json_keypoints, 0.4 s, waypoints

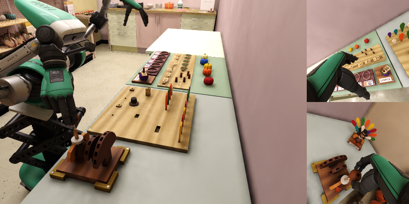R 375 -493 174, 0 0 -100, 34 -94 0, 33, tips 15 23 124, 24 71 125, 6 72 125, -10 42 56, -22 42 51. L 519 196 312, 0 0 -100, -100 0 0, 96, tips 15 12 123, 21 -106 124, 4 -106 125, -13 -107 122, -28 -104 102. Base. Camera 600 -957 502, 2 86 -52, 100 -1 2
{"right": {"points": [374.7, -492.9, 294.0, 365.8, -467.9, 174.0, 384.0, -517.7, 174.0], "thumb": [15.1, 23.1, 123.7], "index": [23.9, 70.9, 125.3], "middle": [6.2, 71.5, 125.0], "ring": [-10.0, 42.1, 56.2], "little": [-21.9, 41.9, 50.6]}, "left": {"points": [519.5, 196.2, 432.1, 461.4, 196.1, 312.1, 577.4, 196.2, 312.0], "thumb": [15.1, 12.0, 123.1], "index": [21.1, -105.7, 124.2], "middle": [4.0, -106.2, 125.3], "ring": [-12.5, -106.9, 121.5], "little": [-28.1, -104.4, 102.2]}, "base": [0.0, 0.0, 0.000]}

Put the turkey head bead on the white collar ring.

{"right": {"points": [375.1, -492.8, 287.6, 368.4, -474.4, 167.6, 381.9, -511.1, 167.6], "thumb": [16.5, 37.7, 120.3], "index": [22.6, 62.4, 123.5], "middle": [6.2, 63.8, 122.8], "ring": [-10.5, 41.6, 56.9], "little": [-21.3, 41.1, 50.9]}, "left": {"points": [519.7, 195.5, 432.3, 461.6, 195.4, 312.4, 577.6, 195.5, 312.3]}, "base": [-0.4, -0.7, -0.001]}
